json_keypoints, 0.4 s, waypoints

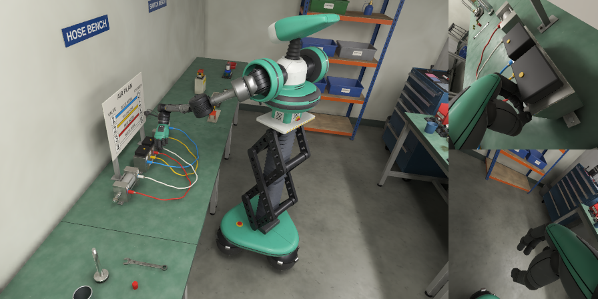R 336 -263 171, -1 0 -100, 4 -100 0, 32, tips 15 23 125, 24 70 125, 6 70 125, -10 40 66, -21 39 60. L 431 505 62, 0 -7 -100, 64 -76 5, 3, tips 15 -36 123, 25 -58 126, 7 -50 126, -10 -43 56, -22 -42 51. Base. Camera -775 1231 992, 58 -60 -56, -69 -72 6
{"right": {"points": [337.3, -263.2, 291.2, 335.4, -237.4, 171.2, 337.3, -289.4, 171.2], "thumb": [15.3, 23.4, 124.6], "index": [23.9, 70.5, 125.1], "middle": [6.3, 70.4, 124.9], "ring": [-9.7, 40.0, 65.7], "little": [-21.3, 39.4, 59.7]}, "left": {"points": [430.6, 513.0, 181.9, 438.5, 496.4, 62.7, 423.8, 513.8, 61.5], "thumb": [14.7, -36.2, 122.9], "index": [24.7, -57.8, 125.9], "middle": [6.7, -50.2, 126.0], "ring": [-9.8, -42.9, 55.9], "little": [-22.0, -41.6, 50.8]}, "base": [0.0, 0.0, 0.000]}

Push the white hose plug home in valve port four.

{"right": {"points": [337.2, -263.4, 291.1, 335.3, -237.5, 171.1, 337.2, -289.5, 171.1], "thumb": [15.1, 22.9, 124.4], "index": [23.9, 70.4, 125.1], "middle": [6.3, 70.8, 124.9], "ring": [-9.7, 39.9, 65.7], "little": [-21.1, 39.4, 59.8]}, "left": {"points": [430.5, 512.8, 182.3, 443.2, 490.6, 63.6, 419.1, 519.3, 61.6], "thumb": [15.4, -27.0, 123.6], "index": [25.3, -68.1, 124.9], "middle": [7.3, -68.1, 125.0], "ring": [-9.7, -40.4, 62.2], "little": [-21.5, -39.4, 57.5]}, "base": [0.2, 0.1, 0.000]}
